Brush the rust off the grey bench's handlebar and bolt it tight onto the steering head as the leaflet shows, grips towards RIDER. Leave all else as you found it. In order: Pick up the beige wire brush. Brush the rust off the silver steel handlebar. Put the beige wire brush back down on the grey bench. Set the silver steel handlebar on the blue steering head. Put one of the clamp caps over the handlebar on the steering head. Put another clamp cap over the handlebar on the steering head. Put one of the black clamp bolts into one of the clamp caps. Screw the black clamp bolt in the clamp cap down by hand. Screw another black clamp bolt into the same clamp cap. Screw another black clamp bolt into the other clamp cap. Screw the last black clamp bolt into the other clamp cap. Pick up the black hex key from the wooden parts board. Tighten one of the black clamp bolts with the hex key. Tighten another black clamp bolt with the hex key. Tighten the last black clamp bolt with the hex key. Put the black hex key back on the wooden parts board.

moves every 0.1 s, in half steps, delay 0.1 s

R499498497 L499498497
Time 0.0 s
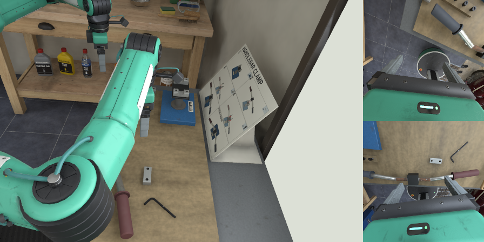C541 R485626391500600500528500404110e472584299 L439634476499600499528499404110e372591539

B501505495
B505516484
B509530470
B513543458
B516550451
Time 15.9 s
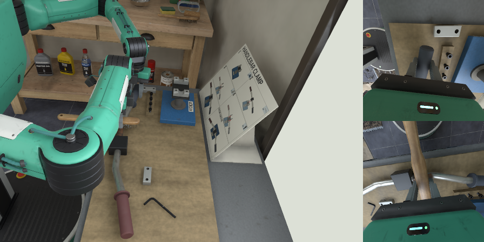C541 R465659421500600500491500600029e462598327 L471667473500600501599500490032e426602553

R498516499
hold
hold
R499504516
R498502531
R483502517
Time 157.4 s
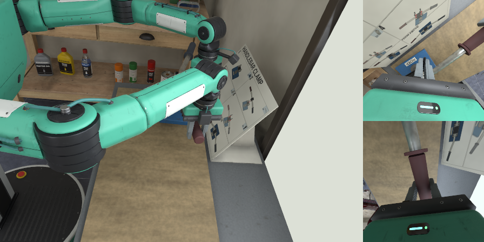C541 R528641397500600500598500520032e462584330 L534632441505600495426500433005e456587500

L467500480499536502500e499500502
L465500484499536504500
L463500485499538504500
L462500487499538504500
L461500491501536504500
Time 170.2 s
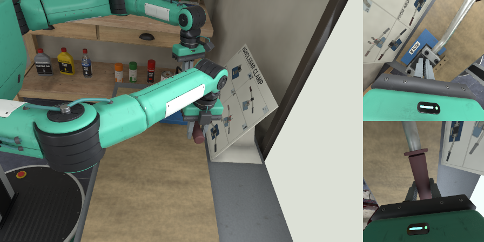C541 R528641397500600500598500520032e462585330 L519632460505600492411500454005e447589526

L468500489497536501500
L467500491497536503500
L467500493499536504500
L465500496499536502500
L465500498499536502500
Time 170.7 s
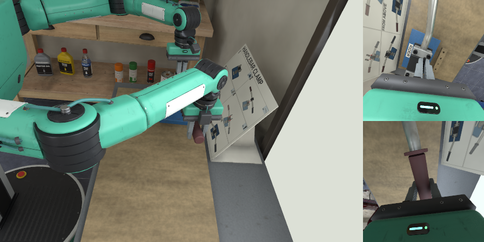C541 R528641397500600500598500520032e462585330 L513632458502600491401501487005e446589529

L464500500499536504500
L465500503499536504500
L465500505501536504500e495504509
L463502508501536504500e495500509
L463500510501536504500
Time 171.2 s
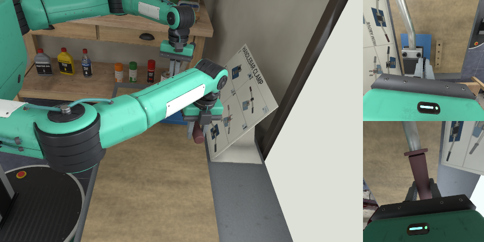C541 R528641397500600500598500520032e462584330 L507632459499600490402501522005e444590532

L464502513501536504500
L465502515501536503500
L466502518501536503500
L466502520502536505500
L467502522502536505500
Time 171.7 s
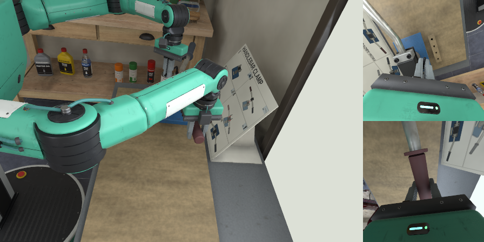C541 R528641397500600500598500520032e462584330 L501632461496600491415501553005e441591535

L468502525503538503500
L469502527503538503500e488498515
L471502530503538503500
L474502533503536503500
L475502536503536503500
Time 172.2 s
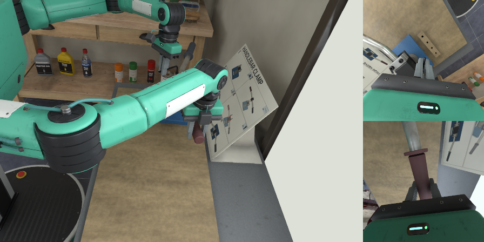C541 R528641397500600500598500520032e462584330 L496632466493599493439501579005e439592539

L477502536505538504500
L480502540506538502500
L482502540504538501500
L485502543504538501500
L487504544506538502500
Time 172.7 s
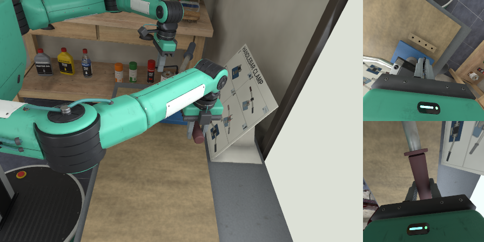C541 R528641397500600500598500520032e462584330 L494632471491599496470501595005e436593542

L491504545506538502500
L494504547504538501500e490496511
L496504547504538501500
L500504549506538500500
L503504547506536500500
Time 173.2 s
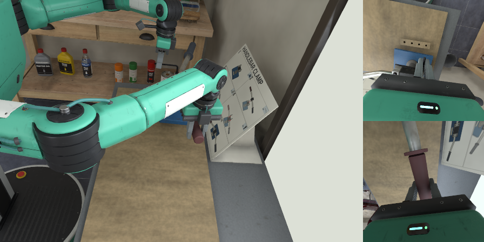C541 R528641397500600500598500520032e462585331 L493632477490599499503501600005e434593544

L503504541504524499500
hold
L503504527504504499500
hold
hold
L502504513504492499500
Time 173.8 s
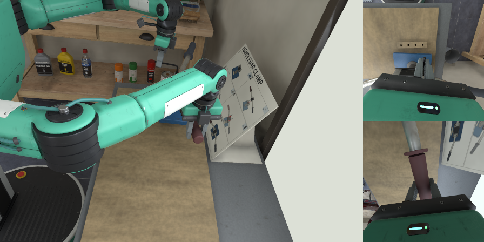C541 R528641397500600500598500520032e462585331 L493632479490599501513501599005e434593545

L499504502504484499500
L499502491503480499500
L498502482500478500500
L498502487500484500500
hold
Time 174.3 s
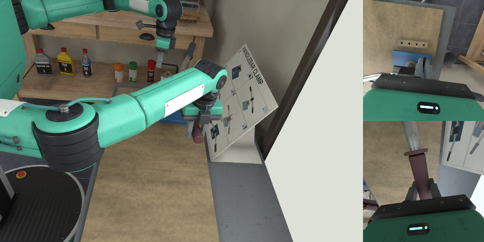C541 R528641397500600500598500520032e462585330 L493632477490599501499499600005e435593543

hold
hold
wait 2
L499500496
hold
hold
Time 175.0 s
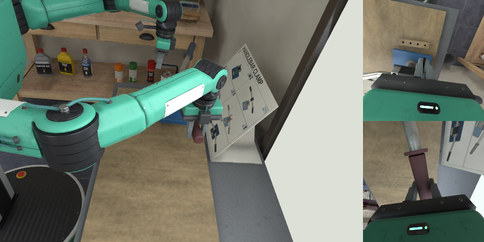C541 R528641397500600500598500520032e462585330 L493632476490600501497499600005e436593543

hold
L501498498
R504498501500500500520 L499496497
L499492497
R500494500 L499486497
R496464499 L499478497e501482496
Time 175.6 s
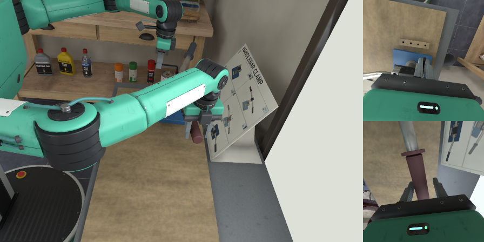C541 R529641397500600500598500520052e462585331 L493632476489599501498499600005e436592543

R496432499 L499472497e499470497
R496418499 L501460498500500487500e490462505
R496422499500492500500 L503452499499494478500e487464508
R496452501500456500500 L500466500501460484500
R497482501500420500500 L498486499500424494500
